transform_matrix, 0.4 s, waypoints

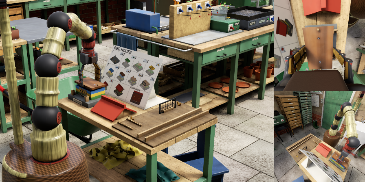R 516 366 110, -1 0 -100, -100 -2 1, 99. Base. Camera -760 -1544 952, 60 71 -37, 76 -65 -1
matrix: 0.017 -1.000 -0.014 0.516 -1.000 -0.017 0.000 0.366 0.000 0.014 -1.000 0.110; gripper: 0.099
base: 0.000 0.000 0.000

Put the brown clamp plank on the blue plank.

matrix: 0.017 -1.000 -0.014 0.516 -1.000 -0.017 0.000 0.366 0.000 0.014 -1.000 0.103; gripper: 0.090
